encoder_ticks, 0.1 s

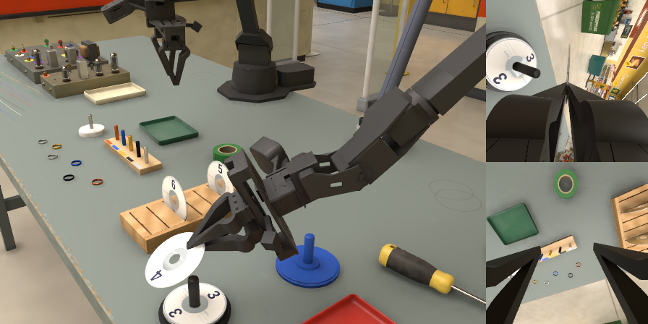R joints 44 32 50 -1 98 54, 428 -119 189, 2 0 -100, 17 99 0, 66. L joints 20 13 123 -2 -19 -82, 545 289 105, 84 -32 -44, 45 -4 89, 0. Camera 708 737 444, -40 -80 -44, -89 45 0
2548,2413,2615,2041,3157,2657,66,2278,2191,3443,2030,1832,1119,0

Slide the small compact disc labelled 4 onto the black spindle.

2548,2413,2615,2041,3157,2657,66,2265,2220,3504,1966,1661,1098,0
